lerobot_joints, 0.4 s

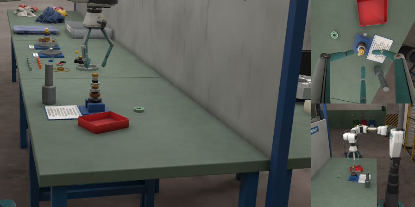R joints 91 27 -93 101 -90 87 91, 450 1 197, -1 0 -100, -95 30 1, 67, tips 0 -40 199, 35 20 199, -34 20 200. Torso joints 418. Base. Camera -57 -1966 610, 36 89 -27, 93 -36 5
{"j1.pos": 90.9, "j2.pos": 26.8, "j3.pos": -93.1, "j4.pos": 100.6, "j5.pos": -90.2, "j6.pos": 87.2, "j7.pos": 91.3, "grip.pos": 38, "thumb_x.pos": 0.0, "thumb_y.pos": -40.0, "thumb_z.pos": 199.4, "index_x.pos": 34.6, "index_y.pos": 19.8, "index_z.pos": 199.0, "middle_x.pos": -34.4, "middle_y.pos": 19.9, "middle_z.pos": 199.7, "t1.pos": 418.1, "forward.pos": 0.0, "left.pos": 0.0, "turn_left.pos": 0.0}

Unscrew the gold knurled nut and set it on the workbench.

{"j1.pos": 89.8, "j2.pos": 27.8, "j3.pos": -93.5, "j4.pos": 100.0, "j5.pos": -91.9, "j6.pos": 86.3, "j7.pos": 108.9, "grip.pos": 38, "thumb_x.pos": 0.0, "thumb_y.pos": -40.2, "thumb_z.pos": 199.1, "index_x.pos": 34.9, "index_y.pos": 20.1, "index_z.pos": 199.0, "middle_x.pos": -34.4, "middle_y.pos": 19.8, "middle_z.pos": 199.8, "t1.pos": 418.1, "forward.pos": 0.0, "left.pos": 0.0, "turn_left.pos": 0.0}
